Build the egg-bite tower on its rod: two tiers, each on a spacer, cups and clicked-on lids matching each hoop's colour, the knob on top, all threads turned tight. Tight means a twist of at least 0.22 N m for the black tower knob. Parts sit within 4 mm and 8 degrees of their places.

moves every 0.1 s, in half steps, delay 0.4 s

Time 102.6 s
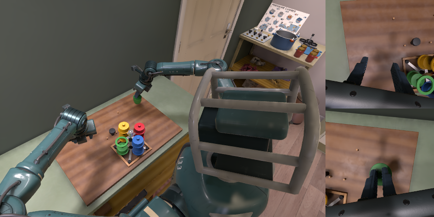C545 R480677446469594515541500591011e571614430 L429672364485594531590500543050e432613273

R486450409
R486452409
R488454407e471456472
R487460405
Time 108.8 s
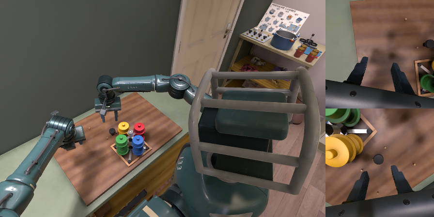C545 R453681405500600500405500470047e528623406 L423675362485594531590500544050e431615270

R498556499
R500538500
R500520500
hold
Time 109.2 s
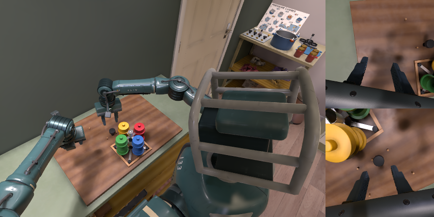C545 R453687405500600500410500457047e528626406 L423675362485594531590500544050e431615270

hold
hold
R503512500
R506526499
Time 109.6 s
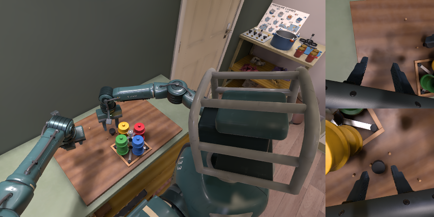C545 R453696405500600500410500457047e527630405 L423675362485594531590500544050e431615270

R504534501
R500530500500500500493
R500520500
R500508500
R500502500
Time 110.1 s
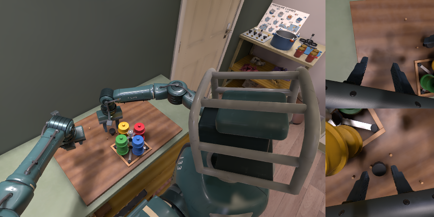C545 R453700404500600500410500457047e527632406 L423675362485594531590500544050e431615270

R500502500500500500483
hold
hold
hold
